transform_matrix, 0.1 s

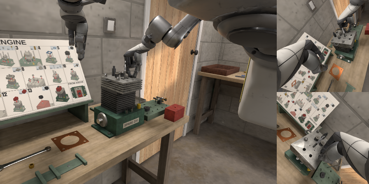R 610 -69 255, 0 -1 -100, 97 24 -1, 1, tips 17 38 134, 17 63 135, 7 48 73, -11 45 64. L 595 193 352, 0 0 -100, -82 58 0, 11, tips 15 -31 134, 17 -70 136, 6 -47 80, -11 -43 71. Base. Camera 43 512 422, 64 -71 -29, -73 -68 6
right matrix: -0.236 0.972 -0.004 0.610 0.972 0.235 -0.009 -0.069 -0.008 -0.006 -1.000 0.255; gripper: 0.001; thumb: 0.017 0.038 0.134; index: 0.017 0.063 0.135; middle: 0.007 0.048 0.073; ring: -0.011 0.045 0.064
left matrix: -0.575 -0.818 -0.004 0.595 -0.818 0.575 0.001 0.193 0.001 0.003 -1.000 0.352; gripper: 0.011; thumb: 0.015 -0.031 0.134; index: 0.017 -0.070 0.136; middle: 0.006 -0.047 0.080; ring: -0.011 -0.043 0.071
base: 0.000 0.000 0.000

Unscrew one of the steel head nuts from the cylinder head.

right matrix: -0.649 0.761 -0.002 0.610 0.761 0.649 -0.002 -0.070 0.000 -0.003 -1.000 0.254; gripper: 0.000; thumb: 0.017 0.050 0.130; index: 0.019 0.052 0.132; middle: 0.007 0.048 0.070; ring: -0.011 0.046 0.061
left matrix: -0.575 -0.818 -0.005 0.595 -0.818 0.575 0.001 0.193 0.001 0.005 -1.000 0.351; thumb: 0.016 -0.031 0.135; index: 0.017 -0.069 0.136
